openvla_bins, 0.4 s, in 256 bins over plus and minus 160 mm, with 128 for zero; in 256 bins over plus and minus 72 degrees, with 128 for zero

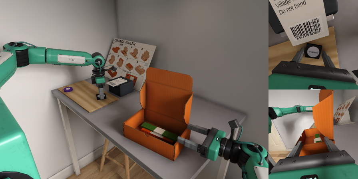R 190 161 672, -79 -22 57, 61 -36 71, 80. L -195 28 1081, 2 90 44, 27 42 -87, 65. Base. Camera 525, -2 -90 -44

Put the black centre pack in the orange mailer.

128 128 128 128 128 128 186 128 133 130 128 128 128 117 128 128 128
